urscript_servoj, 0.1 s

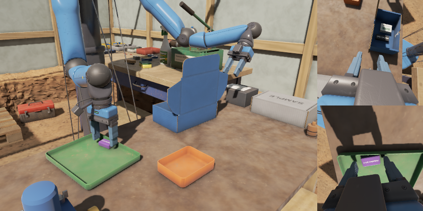R joints 18 6 99 0 -104 -117, 449 -337 33, 0 0 -100, 99 16 0, 71. L joints 16 40 65 43 -115 -98, 622 222 193, -7 -66 -75, -99 13 -2, 44. Torso joints 728. Base. Camera 1081 -767 440, -62 70 -36, 75 66 0
servoj([0.3189, 0.0982, 1.7199, 0.0007, -1.8229, -2.0501]) # right
rq_move(61) # right
servoj([0.2706, 0.6932, 1.1288, 0.7528, -2.0020, -1.7129]) # left
rq_move(136) # left
set_torso([0.728])
set_base([0.000, 0.000, 0.0000])

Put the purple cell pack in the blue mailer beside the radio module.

servoj([0.3191, 0.0920, 1.6856, 0.0013, -1.7785, -2.0504]) # right
set_base([0.000, 0.000, 0.0004])
